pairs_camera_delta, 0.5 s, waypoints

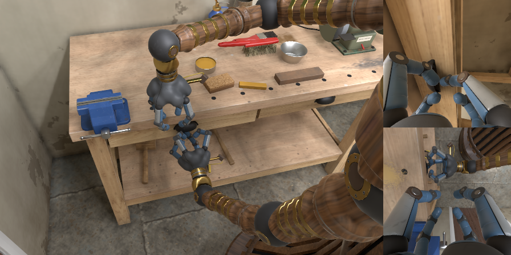R -64 -30 1005, 3 65 76, -49 67 -55, 50, tips 0 -35 179, 35 0 179, 0 35 179, -35 0 179. L -21 14 1270, -25 -86 45, 56 25 79, 3, tips 0 -11 163, 34 0 132, 0 -34 132, -34 0 132. Camera 969, 2 -66 -75

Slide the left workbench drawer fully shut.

R: position x=+0 y=+0 z=+0 rotation rx=+0.0 ry=+0.0 rz=+0.0 grip=-1 thumb thumb_x=+0 thumb_y=+0 thumb_z=+0 index index_x=+0 index_y=+0 index_z=+0 middle middle_x=+0 middle_y=+0 middle_z=+0 ring ring_x=+1 ring_y=+0 ring_z=+0 | L: position x=-3 y=-8 z=+8 rotation rx=-0.5 ry=+0.2 rz=+0.0 grip=+3 thumb thumb_x=+0 thumb_y=+2 thumb_z=+2 index index_x=+0 index_y=+0 index_z=+1 middle middle_x=+0 middle_y=-1 middle_z=+0 ring ring_x=+0 ring_y=+0 ring_z=+0
